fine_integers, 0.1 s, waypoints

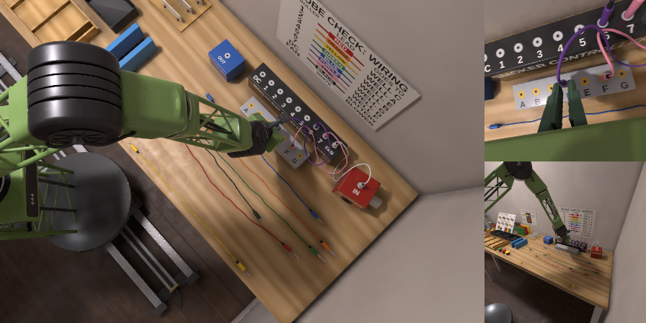R 939 58 90, 43 31 -85, 58 -81 0, 11. Camera 826 -223 1188, -1 17 -99, 99 -14 -3
93900,5752,8966,-27338,-8814,-7753,1081

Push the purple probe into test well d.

93899,5757,6608,-27420,-8800,-7571,0
